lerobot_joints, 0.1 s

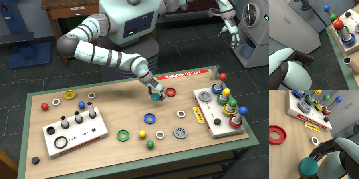R joints 118 75 -106 120 85 -48 67, 526 -155 938, 0 1 -100, 89 46 1, 38, tips 13 13 105, 20 62 105, 6 64 105. L joints 103 91 -65 118 -123 92 -153, 514 271 1073, 0 0 -100, -100 0 0, 81, tips 13 10 103, 18 -89 104, 3 -90 105. Torso joints 174. Base. Camera 1020 -585 1806, -52 33 -79, 53 85 0
{"right_j1.pos": 117.7, "right_j2.pos": 74.9, "right_j3.pos": -105.7, "right_j4.pos": 119.7, "right_j5.pos": 84.9, "right_j6.pos": -48.1, "right_j7.pos": 66.8, "right_grip.pos": 47, "right_thumb_x.pos": 12.7, "right_thumb_y.pos": 12.9, "right_thumb_z.pos": 104.6, "right_index_x.pos": 20.1, "right_index_y.pos": 62.2, "right_index_z.pos": 105.4, "right_middle_x.pos": 5.6, "right_middle_y.pos": 64.3, "right_middle_z.pos": 105.0, "left_j1.pos": 102.9, "left_j2.pos": 91.0, "left_j3.pos": -65.1, "left_j4.pos": 117.8, "left_j5.pos": -123.2, "left_j6.pos": 91.8, "left_j7.pos": -153.0, "left_grip.pos": 100, "left_thumb_x.pos": 12.7, "left_thumb_y.pos": 10.3, "left_thumb_z.pos": 103.3, "left_index_x.pos": 17.8, "left_index_y.pos": -89.0, "left_index_z.pos": 104.3, "left_middle_x.pos": 3.4, "left_middle_y.pos": -89.5, "left_middle_z.pos": 105.3, "t1.pos": 174.4, "forward.pos": 0.0, "left.pos": 0.0, "turn_left.pos": 0.0}

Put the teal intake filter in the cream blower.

{"right_j1.pos": 119.6, "right_j2.pos": 81.6, "right_j3.pos": -108.4, "right_j4.pos": 120.1, "right_j5.pos": 86.4, "right_j6.pos": -51.2, "right_j7.pos": 69.2, "right_grip.pos": 28, "right_thumb_x.pos": 13.7, "right_thumb_y.pos": 23.9, "right_thumb_z.pos": 103.4, "right_index_x.pos": 19.4, "right_index_y.pos": 56.5, "right_index_z.pos": 104.4, "right_middle_x.pos": 5.5, "right_middle_y.pos": 59.9, "right_middle_z.pos": 104.0, "left_j1.pos": 103.2, "left_j2.pos": 91.0, "left_j3.pos": -65.1, "left_j4.pos": 117.7, "left_j5.pos": -123.2, "left_j6.pos": 92.1, "left_j7.pos": -153.2, "left_grip.pos": 100, "left_thumb_x.pos": 12.7, "left_thumb_y.pos": 10.3, "left_thumb_z.pos": 103.3, "left_index_x.pos": 17.8, "left_index_y.pos": -89.0, "left_index_z.pos": 104.3, "left_middle_x.pos": 3.4, "left_middle_y.pos": -89.5, "left_middle_z.pos": 105.3, "t1.pos": 172.7, "forward.pos": -0.1, "left.pos": 0.1, "turn_left.pos": 0.0}
